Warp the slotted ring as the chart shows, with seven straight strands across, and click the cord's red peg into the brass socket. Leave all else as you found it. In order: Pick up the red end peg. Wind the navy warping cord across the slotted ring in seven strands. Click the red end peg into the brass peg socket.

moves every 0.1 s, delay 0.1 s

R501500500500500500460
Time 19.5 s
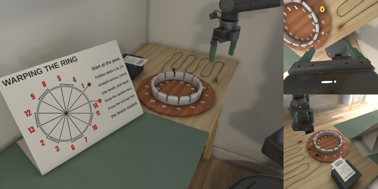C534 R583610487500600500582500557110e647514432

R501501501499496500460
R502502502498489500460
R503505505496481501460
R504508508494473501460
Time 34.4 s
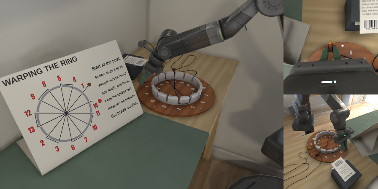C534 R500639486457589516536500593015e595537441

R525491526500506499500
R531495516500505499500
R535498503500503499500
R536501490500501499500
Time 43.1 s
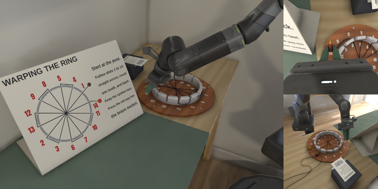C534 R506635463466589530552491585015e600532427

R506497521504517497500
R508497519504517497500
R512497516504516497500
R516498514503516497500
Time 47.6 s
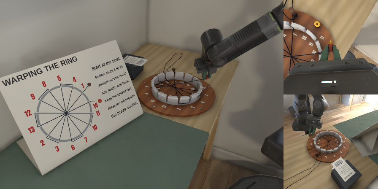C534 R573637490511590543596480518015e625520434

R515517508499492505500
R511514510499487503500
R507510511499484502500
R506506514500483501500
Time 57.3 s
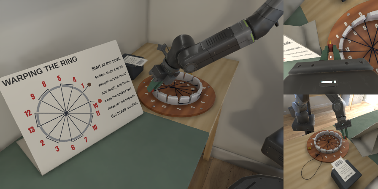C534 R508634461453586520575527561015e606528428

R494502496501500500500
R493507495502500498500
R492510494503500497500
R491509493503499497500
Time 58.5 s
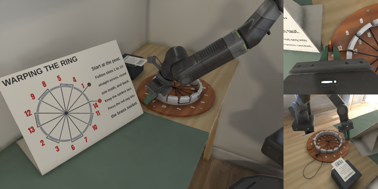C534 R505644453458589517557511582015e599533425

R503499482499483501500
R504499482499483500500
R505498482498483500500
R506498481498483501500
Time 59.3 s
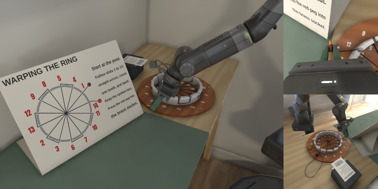C534 R511644443455589496512511599015e604530426

R510499485499485499500
R511499485498486499500
R512499486498486499500
R513500487498487500500
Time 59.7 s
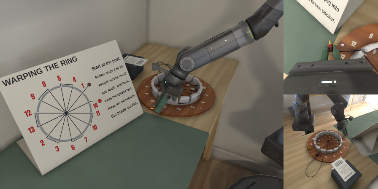C534 R515643439457589486489511599015e606528427

R513500487498488499500
R513499488498489499500
R514499488498490499500
R515500488498491499500
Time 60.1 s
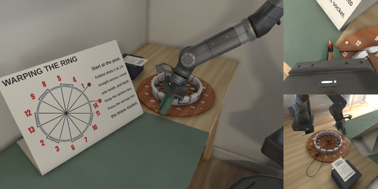C534 R519643436460589480475511596015e608527427

R516500488498491499500
R516500489497491498500
R516499490497492498500
R517500489498491498500
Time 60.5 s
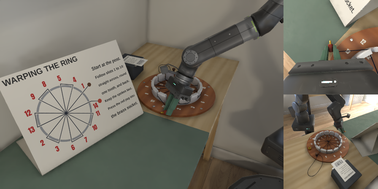C534 R524643434464590475464512592015e610526428

R517500489498491498500
R518500490497491498500
R518499492497490498500
R519499493498489498500
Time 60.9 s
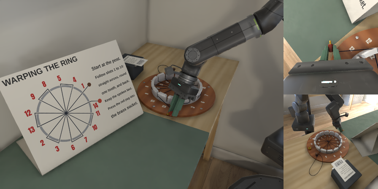C534 R529643432468590470452512587015e612525429

R518499494498487498500
R518498496498487498500
R512495501499496499500
R506491505502506501500
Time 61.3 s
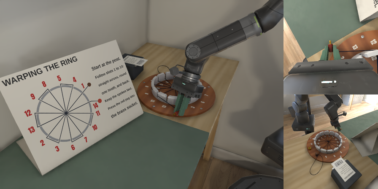C534 R534642433474590465439513578015e613524430

R500488509503511502500
R496487511503512502500
R491488514504513503500
R488489517505514503500
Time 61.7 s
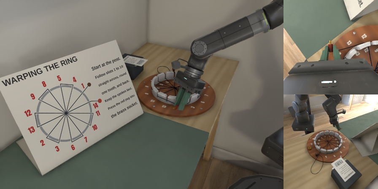C534 R533637438465590475454507588015e619522429

R486491520505515503500
R485493521506516503500
R487496522507516503500
R489496522507516503500
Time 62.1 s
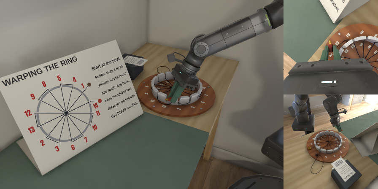C534 R527635445459591489472499596015e619522428

R493497522507516502500
R497498522506516501500
R502499523506516501500
R505500523507517501500
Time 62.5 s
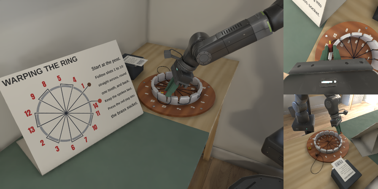C534 R524634455457590507495490599015e617522428

R508501523507517500500
R508502522506516500500
R510504522506516500500
R510505521506516499500
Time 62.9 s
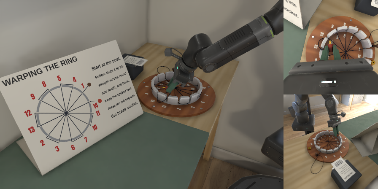C534 R527635464461588526519480596015e616523428

R510503521506516499500
R510502521506516498500
R510501518505514498500
R508500514504511499500
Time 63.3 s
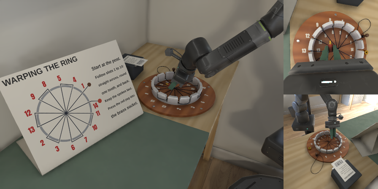C534 R531637473471586541540472587015e613524429

R506498508502506499500
hold
R502499502
hold
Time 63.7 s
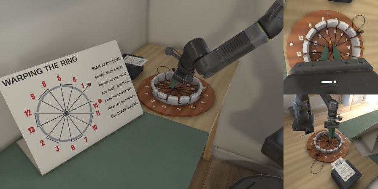C534 R533637476475586545546469583015e612525429

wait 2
R503499503
R504499506
R505499507501500500500
R506499508
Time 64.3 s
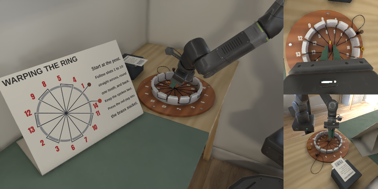C534 R533637476475586545546470584015e612525430

R506499509
R507499510
R507498511
R507498511
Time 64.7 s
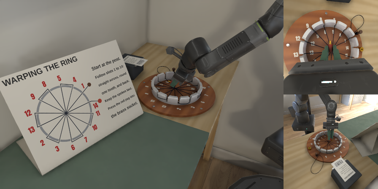C534 R534637478474586545546470584015e612525431

R508498511
R508498512502500498500
R507498511
R507499511
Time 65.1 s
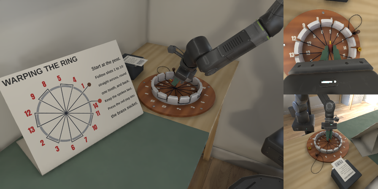C534 R535637481475586545546470584015e613524432

R508499513
R508498513
R508498513
R509498513
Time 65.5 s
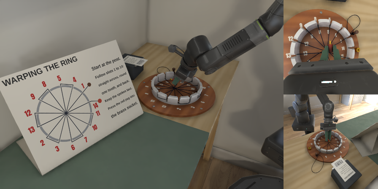C534 R536637483475586545546470584015e614524433

R509498514
R509497514502501498500
R509498514
R509498515
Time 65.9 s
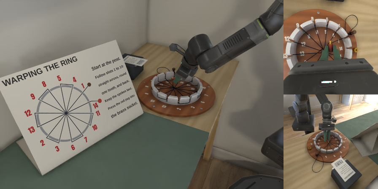C534 R538637486475586545546470584015e614524434

R509498515
R509497515
R510497516
R510497516
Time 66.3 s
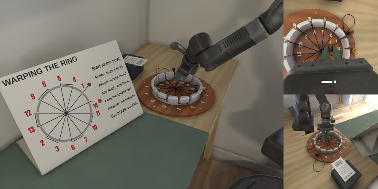C534 R539636488475586544546470584015e615524435

R509498515
R510498516
R510497517
R510497517
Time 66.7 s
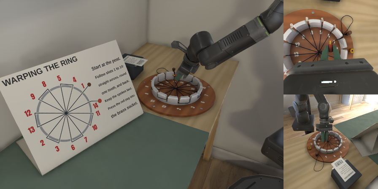C534 R540636491475586544545471584015e616524436

R510497517
R510498517
R511497517
R511497518
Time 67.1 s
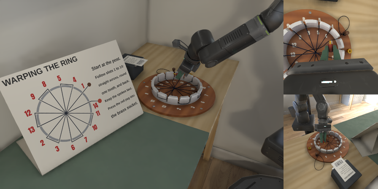C534 R541636493474586544545471584015e617523437

R511497518
R510497518
R511497518
R511497518
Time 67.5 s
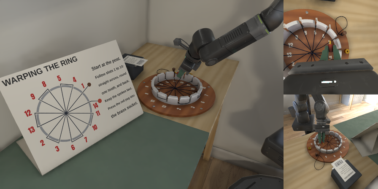C534 R542635495474586544545471584015e617523438

R511497518502502499500
R511497518
R510497517
R510496517
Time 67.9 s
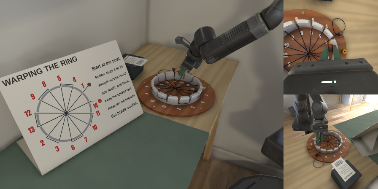C534 R544635498474586543546472584015e618523439

R510496518
R510497518
R511497519
R511496519
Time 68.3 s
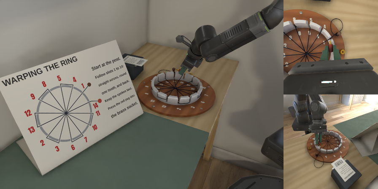C534 R545634500474587543545472585015e619523440

R511496519
R511497519
R511497519
R510497518
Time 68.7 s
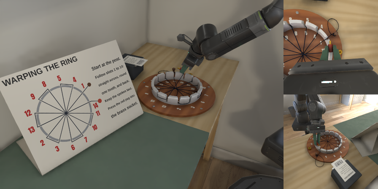C534 R547634504474587543545472584015e620523441

R510497518
R509497517502501499500
R510497518
R511498518502502499500
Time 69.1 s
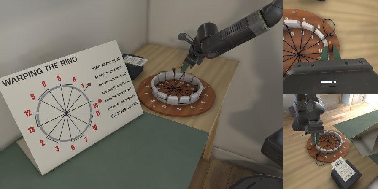C534 R548634506474587542545472585015e620523442

R510499518
R510498519502502499500
R510499518
R510499517502501499500
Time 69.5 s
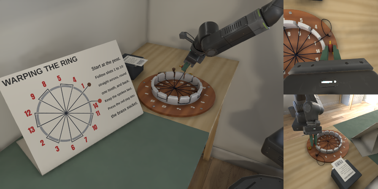C534 R549634509473587542546474585015e620523444

R510500518502501499500
R510501517501502500500
R509502516500502500500
R508502516500501500500
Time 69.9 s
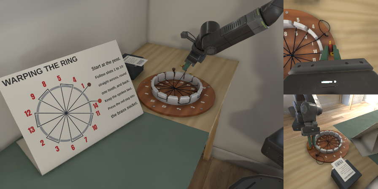C534 R551635512472587540546476585015e621523445

R508503516501501500500
R509504515501501500500
R509504515501501500500
R509503516500502500500
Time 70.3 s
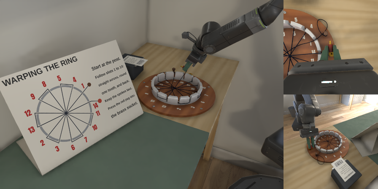C534 R552637513470588537546479586015e620524447

R509503516
R508503515501501499500
R508503516501501500500
R509502517501501500500
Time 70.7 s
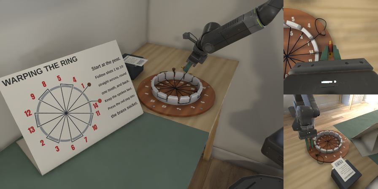C534 R553639515469589534547483587015e620524449

R509502517
R509501517502501499500
R509501517
R510500518502501499500
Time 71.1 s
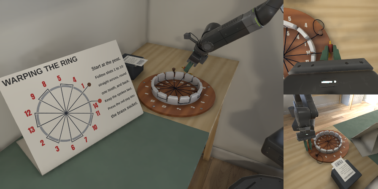C534 R554640517468589533547485587015e620525451

R510500518502501499500
R510500518502501499500
R509499517
hold
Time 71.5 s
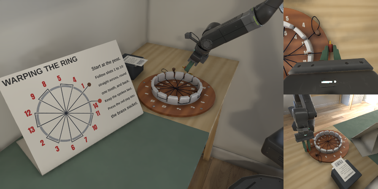C534 R555641519467589531547487587015e620525452

hold
hold
hold
hold
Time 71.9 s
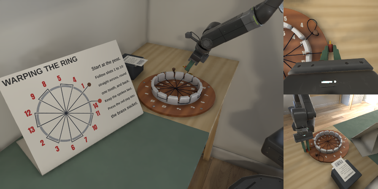C534 R556641520468589531547486587015e620525452

hold
hold
hold
hold
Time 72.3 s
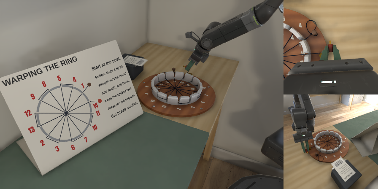C534 R556641521468589532548486587015e620525453

hold
hold
hold
hold
